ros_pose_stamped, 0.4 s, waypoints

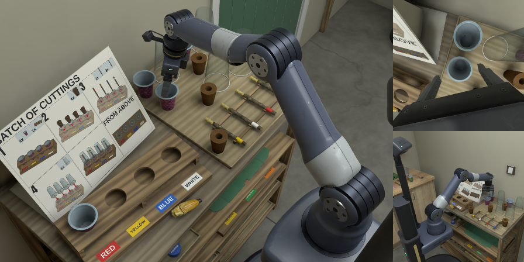R 696 -6 126, 15 13 -98, 64 -77 -1, 92. Base. Camera -55 625 1139, 43 -44 -79, -71 -71 1
pose: {position: {x: 0.6957, y: -0.0056, z: 0.1260}, orientation: {x: -0.935, y: -0.340, z: -0.093, w: 0.037}}
gripper: {position: 0.0917}
base: {forward: 0.0000, left: 0.0000, turn_left: 0.000}

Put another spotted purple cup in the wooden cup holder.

pose: {position: {x: 0.6991, y: -0.0027, z: 0.0709}, orientation: {x: -0.935, y: -0.339, z: -0.093, w: 0.037}}
base: {forward: 0.0002, left: -0.0001, turn_left: 0.000}
